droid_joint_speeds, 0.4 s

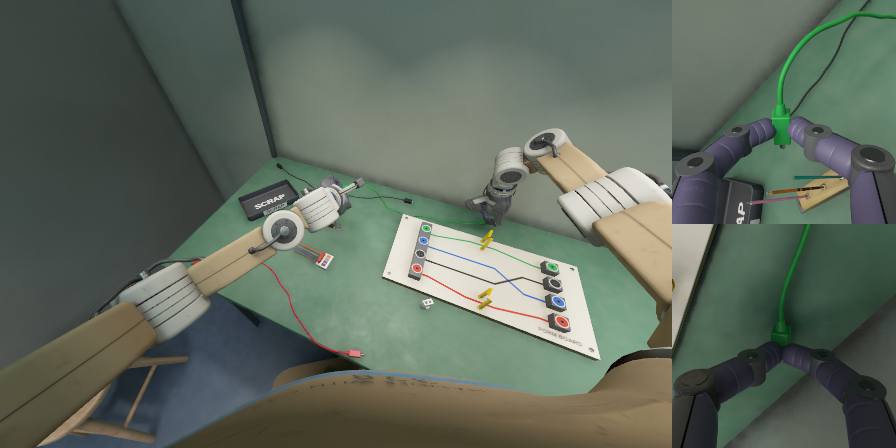R joints 63 39 -40 30 -69 -52 62, 471 -576 815, 5 -31 -95, 100 -6 7, 0, tips 0 -8 144, 0 6 144. L joints 50 -8 -66 70 -1 -56 92, 559 -112 933, 76 -36 -54, -65 -42 -64, 6, tips 0 10 145, 0 -13 146. Torso joints 508. Base. Camera 97 -16 1371, 61 -11 -78, -17 -99 0

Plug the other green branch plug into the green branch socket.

[-0.35, 0.48, 0.51, 1.03, -0.55, 0.28, 0.95, 1.00, 0.000, 0.000, 0.000, 0.000, 0.000, 0.000, 0.00, 0.02, 0.07, 0.08, -0.05, -0.05, -0.02, 1.00, 0.000, 0.000, 0.000, 0.000, 0.000, 0.000, 0.000, 0.000, 0.000, 0.000]
